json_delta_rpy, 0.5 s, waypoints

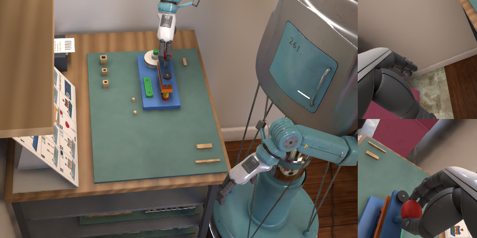R 299 -391 974, 1 3 -100, 69 72 2, 28, tips 16 24 124, 25 68 125, 6 67 125. L 390 124 921, 0 0 -100, -100 0 0, 96, tips 15 12 123, 21 -106 124, 4 -106 125. Base. Camera 1028 626 2105, -41 -51 -76, -83 55 8

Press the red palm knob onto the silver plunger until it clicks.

{"right": {"position": {"x": -0.1, "y": -0.2, "z": -0.9}, "grip": 0.36, "thumb": {"thumb_x": -0.4, "thumb_y": -4.1, "thumb_z": 0.3}, "index": {"index_x": 0.0, "index_y": 3.8, "index_z": 0.3}, "middle": {"middle_x": 0.1, "middle_y": 3.7, "middle_z": 0.2}}, "left": {"position": {"x": -0.1, "y": 0.1, "z": -0.3}}, "base": {"forward": 0.0, "left": 0.1, "turn_left": 0.0}}
